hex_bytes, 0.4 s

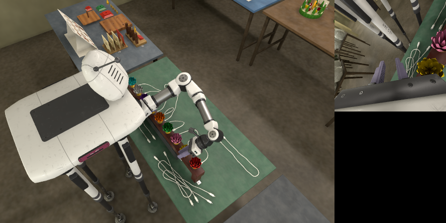R 49 1148 514, -77 62 -17, 16 45 88, 29. Base. Camera 2248, -2 82 57, 100 2 0

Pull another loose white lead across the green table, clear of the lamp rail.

800800800800800800BD9862514800
